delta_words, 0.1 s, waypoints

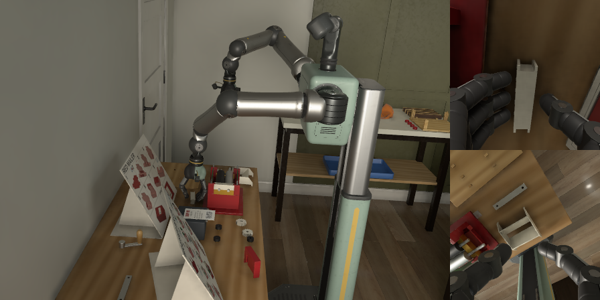R 46 602 2099, 0 100 -1, 53 0 85, 28, tips 0 -24 145, 23 102 129, 0 22 146, -23 103 129. L -90 885 1785, -6 100 0, -99 -6 -8, 30, tips 0 25 145, 23 -23 147, 0 -23 147, -23 -22 147. Base. Camera 909, 2 35 94, 100 -6 0

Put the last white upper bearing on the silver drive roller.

R right 0 tipaway 0 open 1t500499500i500500500m500501500r500500500 L up 1 away 1 tipaway 0 close 17t500490500i500510500m500509500r500509500 B501500500
